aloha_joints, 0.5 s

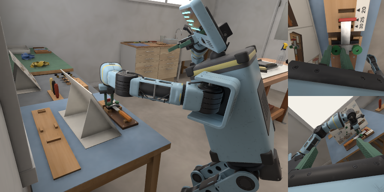R joints 103 38 -24 136 -91 78 52, 368 -71 418, 40 84 -37, 78 -52 -34, 110. L joints 117 21 -96 58 -87 86 2, 646 184 70, 0 0 -100, -57 -82 0, 25. Torso joints 408. Base. Camera -88 932 567, 50 -77 -39, -82 -56 7
[2.044, 0.370, -1.670, 1.018, -1.512, 1.497, 0.038, 0.22, 1.797, 0.655, -0.420, 2.376, -1.582, 1.365, 0.912, 1.00, 0.408, 0.000, 0.000, 0.000]

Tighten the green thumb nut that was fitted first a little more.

[2.033, 0.367, -1.647, 1.014, -1.533, 1.509, -0.933, 0.00, 1.796, 0.656, -0.420, 2.376, -1.582, 1.364, 0.911, 1.00, 0.408, 0.000, 0.000, 0.000]
